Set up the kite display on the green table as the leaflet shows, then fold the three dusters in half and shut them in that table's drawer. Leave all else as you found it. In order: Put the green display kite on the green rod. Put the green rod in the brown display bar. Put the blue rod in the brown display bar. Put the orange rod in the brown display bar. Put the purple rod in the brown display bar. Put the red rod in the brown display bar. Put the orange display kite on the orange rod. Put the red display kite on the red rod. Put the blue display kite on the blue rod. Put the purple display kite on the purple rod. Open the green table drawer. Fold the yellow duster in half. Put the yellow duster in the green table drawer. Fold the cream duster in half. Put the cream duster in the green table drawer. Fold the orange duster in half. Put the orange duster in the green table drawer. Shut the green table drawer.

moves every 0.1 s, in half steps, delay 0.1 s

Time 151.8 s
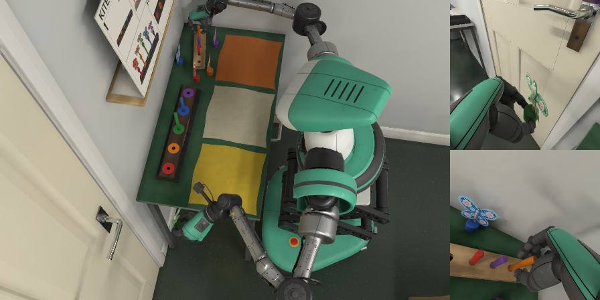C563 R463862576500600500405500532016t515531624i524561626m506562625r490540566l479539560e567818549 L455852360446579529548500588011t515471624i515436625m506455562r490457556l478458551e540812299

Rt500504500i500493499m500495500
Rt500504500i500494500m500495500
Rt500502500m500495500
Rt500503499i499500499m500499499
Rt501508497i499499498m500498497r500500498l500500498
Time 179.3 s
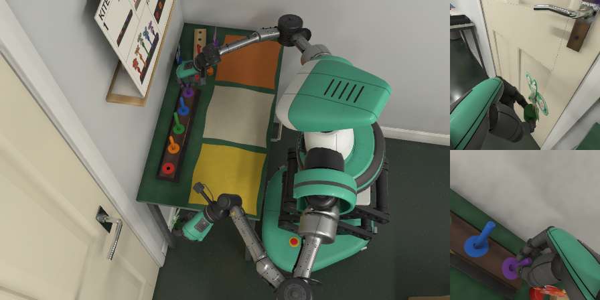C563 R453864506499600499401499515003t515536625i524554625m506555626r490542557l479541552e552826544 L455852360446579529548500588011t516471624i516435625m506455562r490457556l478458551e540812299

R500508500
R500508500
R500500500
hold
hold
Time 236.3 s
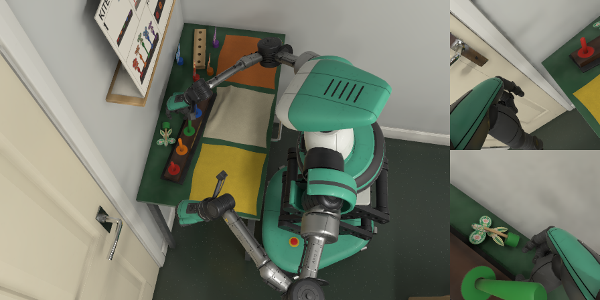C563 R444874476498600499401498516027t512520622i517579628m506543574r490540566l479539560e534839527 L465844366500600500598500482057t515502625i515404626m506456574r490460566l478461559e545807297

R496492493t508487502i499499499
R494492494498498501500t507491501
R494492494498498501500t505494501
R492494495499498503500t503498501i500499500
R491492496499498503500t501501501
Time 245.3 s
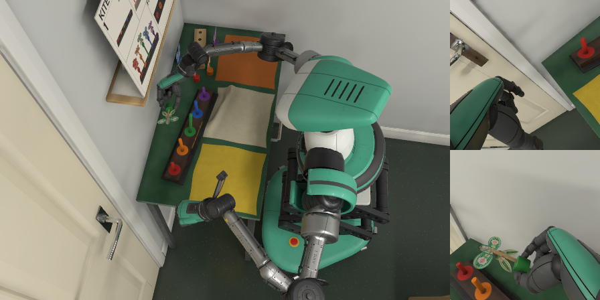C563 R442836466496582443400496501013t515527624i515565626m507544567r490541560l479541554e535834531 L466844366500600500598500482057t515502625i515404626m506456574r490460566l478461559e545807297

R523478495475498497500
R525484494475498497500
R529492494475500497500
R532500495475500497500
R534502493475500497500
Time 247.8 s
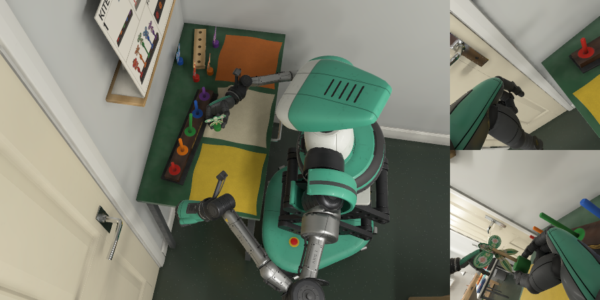C563 R485848452502489401400509497013t515527624i515565626m507544567r490541560l479541554e588865524 L466844366500600500598500482057t515502625i515404626m506456574r490460566l478461559e545807297

hold
hold
R500500500
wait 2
R500502500
hold
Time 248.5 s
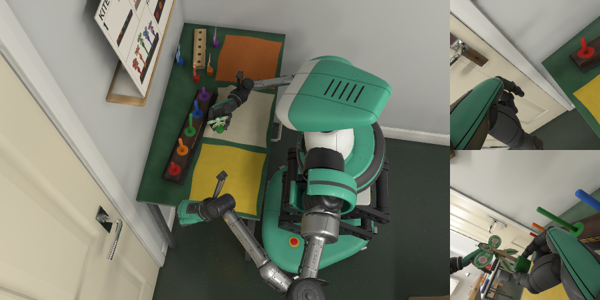C563 R486850452502487401400509496013t515527624i515565626m507544567r490541560l479541554e590867522 L466844366500600500598500482057t515502625i515404626m506456574r490460566l478461559e545807297

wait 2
Li500499500m500500501
Lt500503500i502497500m499499512
Lt501506499i505493499m498486534
Lt501508498i507492499m499463546
Lt500507499i507493499m501443537
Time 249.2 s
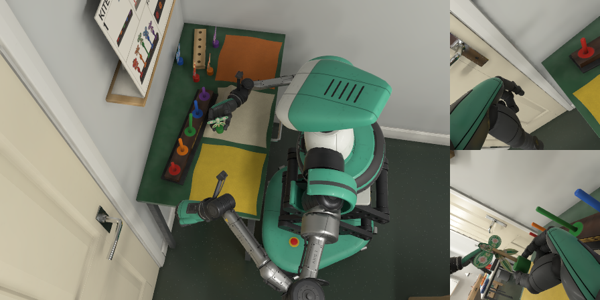C563 R486850452502487401400509496013t515527624i515565626m507544567r490541560l479541554e590867521 L466844366500600500598500482062t515505625i517401625m505455589r490460566l478461559e545807297

Lt500505499m502456517
Lm501474502
Lm500489499
hold
L501494506500504500500t500495501i500506501m500507500
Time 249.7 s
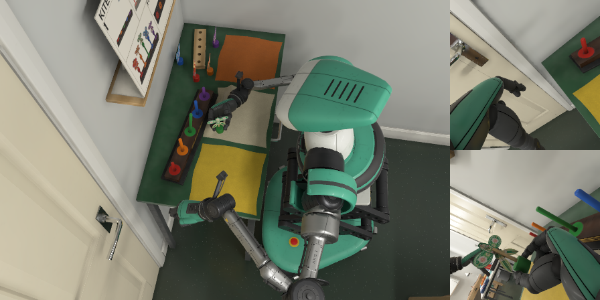C563 R486850452502487401400509496013t515527624i515565626m507544567r490541560l479541554e590867521 L466844366500600500598500482096t515512623i524395625m506397625r490460566l478461559e545807297

L504486518500510500500t500489502i500512501m500511500
L509474537502518499500t500487501i500511500m500511500
L512462554502524499500t500487500m500511500
L513454560502528499500t500490500i500507499m500512500
L513452563504530500500t500489500i500511500m500512500e470472516
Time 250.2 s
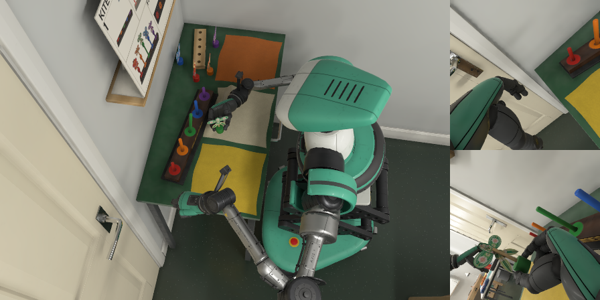C563 R486850452502487401400509496013t515527624i515565626m507544567r490541560l479541554e590867521 L467839373500600501596500471075t515498625i524408625m506408626r490460566l478461559e541805298

L515452563504530500500t500488500i500512500m500512500e469470519
L515452563503530501500t500489500i500512500m500512500e464468522
L515456563503530498500t500490500i500512500m500507500
L514452564503530498500t500492500i500505500m500506500
L514460564503530498500t500497500i500505500
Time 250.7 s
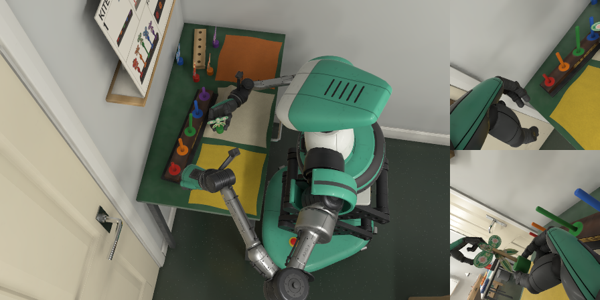C563 R486850452502487401400509496013t515527624i515565626m507544567r490541560l479541554e590867521 L471827390501600503584501446041t515482625i524425625m506427626r490460566l478461559e532797303

R502500499 L515468566504532500500t500497500
L517478569504532500500t500497499i500504499m500502499r500499499
L518490571503532501500t500498500i500501500m500501500r500499500e463480532
L520498575503532501500e464476536
L520502575503532498500
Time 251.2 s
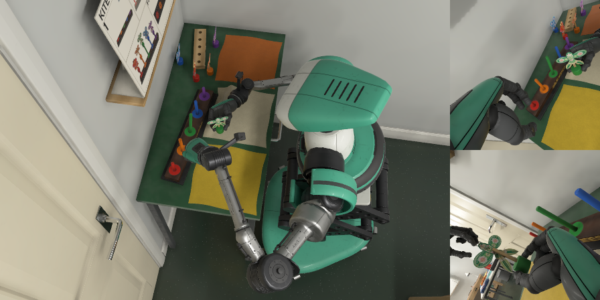C563 R486850452502487401400509496013t515527624i515565626m507544567r490541560l479541554e590867521 L475819408503600505565502424030t515476624i524431625m506431625r490460566l478461559e522791311

R500498500 L520500575503532498500
L519502573504530500500
L518500576504530500500
L518500576504532500500
L520504575504528500500e465490554
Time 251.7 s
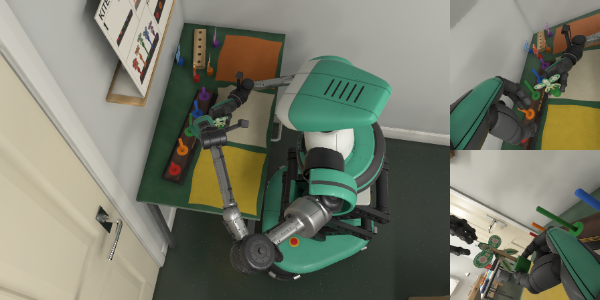C563 R486850452502487401400509496013t515527624i515565626m507544567r490541560l479541554e590867521 L480820428505600506540504409031t515476625i524430625m506431626r490459566l478461559e510788324

L517510574503518501500e467490558
L515510566500508500500e472490554
L513510551502502499500e480496540
L508508532e490496525
hold
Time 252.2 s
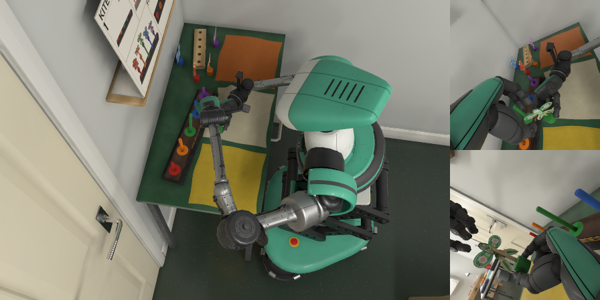C563 R486850452502487401400509496013t515527624i515565626m507544567r490541560l479541554e590867521 L484822446507600507526505404031t515476625i524430625m506431626r490459566l478461559e502785338

hold
hold
hold
hold
L500502500t500497500i500503500m500503500
L501508502t500495500i500505500m500505500
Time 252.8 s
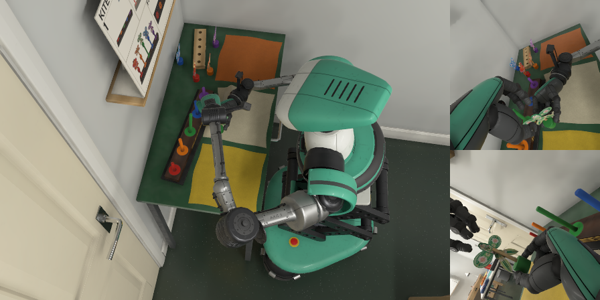C563 R486850452502487401400509496013t515527624i515565626m507544567r490541560l479541554e590867521 L485822448507599508526506404031t515476625i524430625m506431626r490459566l478461559e502785339

L501514502t500495500i500505500m500506500
L501516502t500497499i500501499m500501499
L501516502t500493498i499503499m500503498r500500498l501500499
L501518502t500499500i500501500m500501500r500501500l501500500
L501518502t500497499i500503500m500503500r500500499l500500499
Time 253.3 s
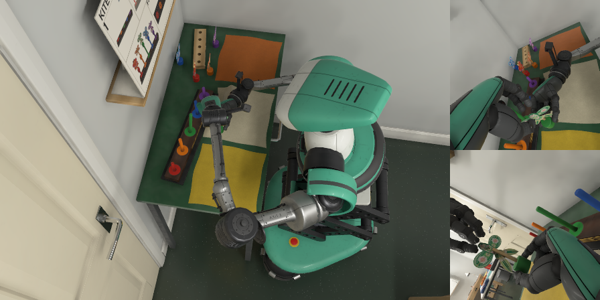C563 R486850452502487401400509496013t515527624i515565626m507544567r490541560l479541554e590867521 L485826448507599508526506404019t515470624i524435625m506436625r490459566l479461559e501787339

L500518500t500496499m500503500r500500497l500500497
L501518502i500503499
L501518502t500502501i500499500m500499500r500500501l500500502
L501514502t500504502i500499501m500497501l500500502
L500510500
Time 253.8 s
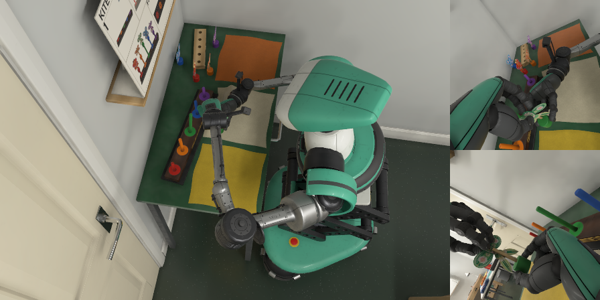C563 R486850452502487401400509496013t515527624i515565626m507544567r490541560l479541554e590867521 L485831449507599507526505404012t515465623i524438624m506439624r491460563l479461557e500788339

Ll500500501
Lt500501500
hold
hold
Lt500495500i500506500m500505500
hold
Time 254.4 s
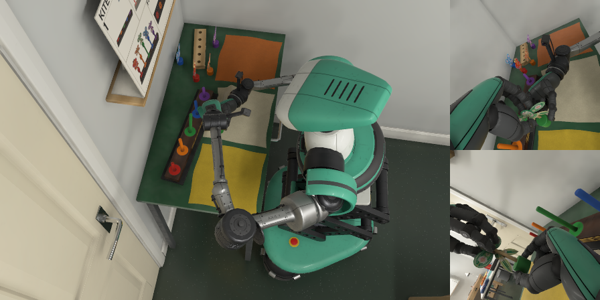C563 R486850452502487401400509496013t515527624i515565626m507544567r490541560l479541554e590867521 L485832449507599508526506404018t515470624i524437626m506437625r490460566l478461559e500789339

Lt500495500i500506500m500505500
Lt500495500i500506500m500505500
Lt500495500i500506500m500505500
Lt499500500i500502500m500505500
Lt500497499i499504499m500501499
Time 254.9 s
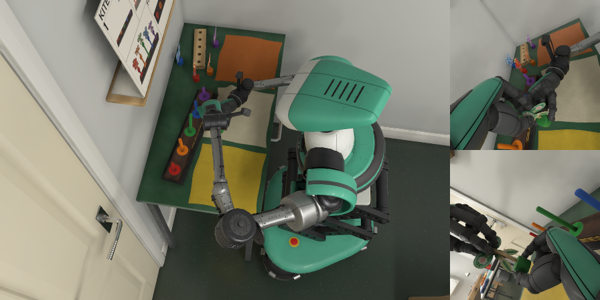C563 R486850452502487401400509496013t514527624i515565626m507544567r490541560l479541554e590867521 L485832449507599508527506404005t515464625i524445627m506444626r490460566l478461559e500789339

Lt500492497i499505498m500502498l501500499
Lt501488496i499506498m500502498r500500497l501500497
Lt501490497
Lm500503499
Lr500500497l500500498
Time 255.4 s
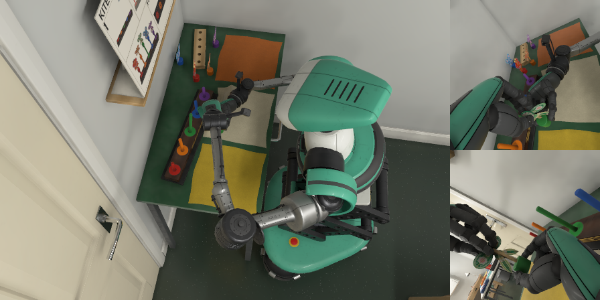C563 R486850452502487401400509496013t514527624i515565626m507544567r490541560l479541554e590867521 L485832449507599508527506404003t515463625i525446626m506445625r491460563l479461557e500789339

Ll500500498
hold
Lr499500497l500499498
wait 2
Lr500499499l500499499
hold
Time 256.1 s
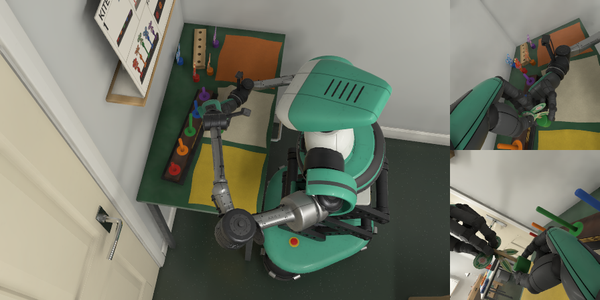C563 R486850452502487401400509496013t514527624i515565626m507544567r490541560l479541554e590867521 L485832449507599508527506404003t515464625i525446626m506445625r490459558l478459553e500789339

hold
Rt500502499i501497499 Lr500498499
Rt501500500i500499500
Rt500499500i500501500
Rt500499500i500502500
Rt500498500i500503500
Rt500497500i500503500
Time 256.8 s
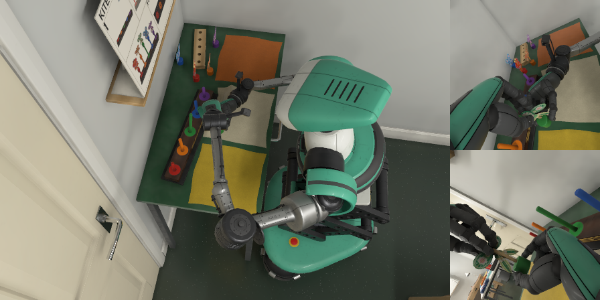C563 R486850452502487401400509496015t515525624i515566626m507544567r490541560l479541554e590867521 L485832449507599508527506404003t515464625i525446626m506445625r490457557l478459553e500789339

Rt500492500i500509500m500500502r500500502l500500502
Rt500492500i500510500m500499503r500499504l500498503
Rm500500505r500499505
Rm500500505r500499503l501499503
Rr500500502
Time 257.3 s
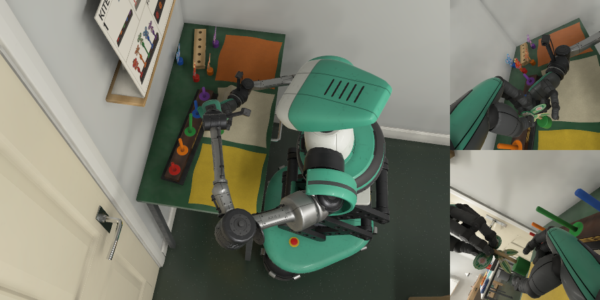C563 R486850452502487401400509496029t514517624i515577626m506543570r490540564l478539557e590867521 L485832449507599508526506404003t515463625i525446626m506445625r490457557l478459553e500789339

hold
Rl500500501
Rr500500501l500500501
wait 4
R501502516 L502494492
R499504533 L502490480
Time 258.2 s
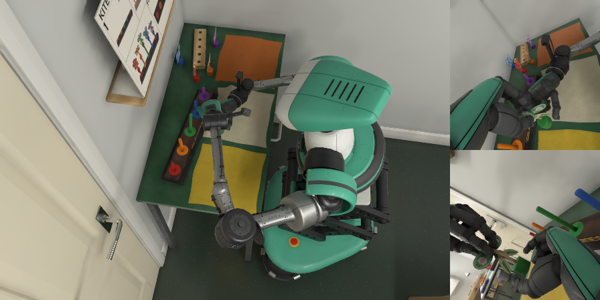C563 R486850452503487401400509496030t514515624i515578626m506543574r490540566l479539559e590867521 L485832449507599508526505404003t515463625i525446626m506445625r490457557l478459553e500789339

R498506546504500500500 L502484468t502491498e514494470
R497506549509500499500 L502482461500498500500
R495508538519502500500 L498484466498492501500
R494506520526504500500 L493490474498486501500
R494506509531504500500e491452550 L490494480497482499500
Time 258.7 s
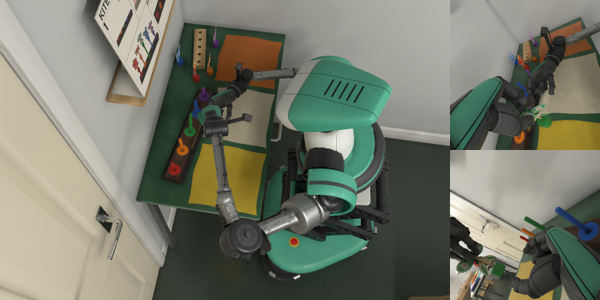C563 R485853462501497400400510498030t514515624i515578626m506543574r490540566l479539559e592864525 L485828441506600508530505405003t515463625i525446626m506445626r490457557l478459553e504788332

R493506507531504500500 L491498482497482499500
R496502505519502500500 L494498490
L498498497498496501500
R500500500
R500500500 L501500502500500500500
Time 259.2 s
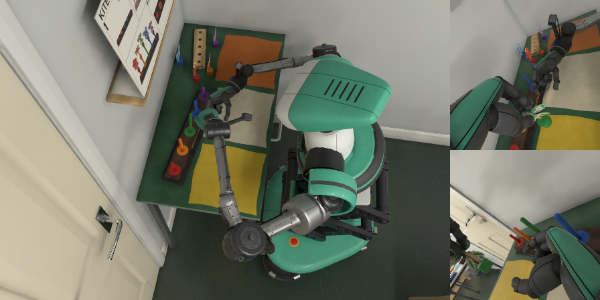C563 R484854464499513401400510502030t514515624i515578626m506543574r490540566l479539559e590855534 L483828438505600506540504408003t515463625i525446626m506445626r490457557l478459553e506787330

R500500500502500499500t501503500i500497500 L500500500
R498502504513502499500t501505500i500494500 L498498492500492500500
R494504506526504500500 L492496484498484501500
R493506507532504499500t500504500i500494500 L490496480498480501500
R493506507532504499500t500504500i500494500 L491496482498480501500
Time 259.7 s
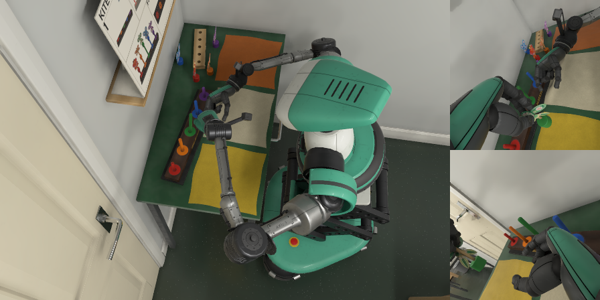C563 R483855465498525403401510505023t515520624i515573626m506543574r490540566l479539559e588851537 L482827436504600506546504411003t515463625i525446626m506445626r490457557l478459553e507786329

R493506507532504499500i500494500 L491496482498480501500
R493506507532504499500t500504500i500494500 L490496480498480501500
R493508507532504499500t500504500i500494500 L490494480498480501500e514484492
R493508507532504499500t500504500i500494500 L491496482497480499500
R493506507532504499500t500504500i501493500 L491496482497480499500
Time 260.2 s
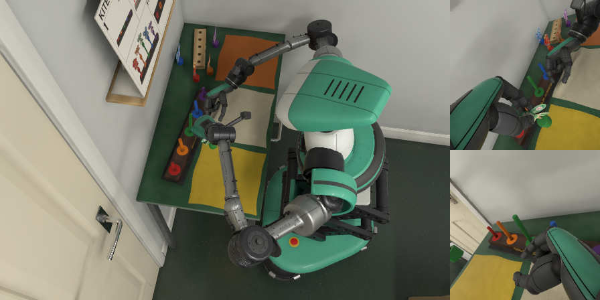C563 R481859467495552415401508511013t515525624i515564626m507543574r490540566l479539559e583836546 L479826431503600506562503422003t515463625i525446626m506445626r490457557l478459553e510784326

R491506505532504499500t500504500i501493500 L490496483498482501500
R491508505532504499500t500505500i501493500 L490494483498482501500
R493508504532504499500t500505500i501493500 L491496482498480501500t503491497
R495508503532504502500t500505500i501494499 L491496482498480501500
R495508503533504503500t499505500i500496499 L491496482498480501500
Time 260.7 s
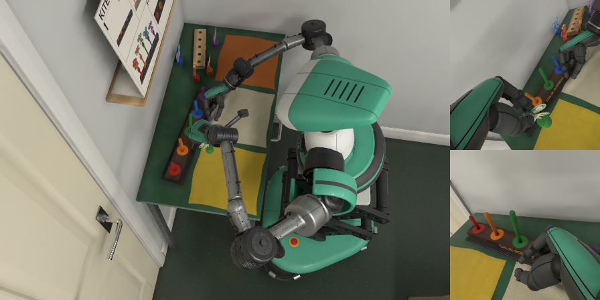C563 R479862469493575434401505516002t515532624i517554626m507543574r490540566l479539559e577836546 L477826426502600505575502434003t516463625i525446626m506445626r490457557l478459553e512782324

R497508502531504504500t500505500 L491496482497480499500
R498508501531506504500t500505500 L490496480496480500500
R500510500532506506500t500505500 L491494482497480502500
R499510498532506506500t500505500 L491494482498482501500
R497510499530506507500t500503500 L491496482498482501500
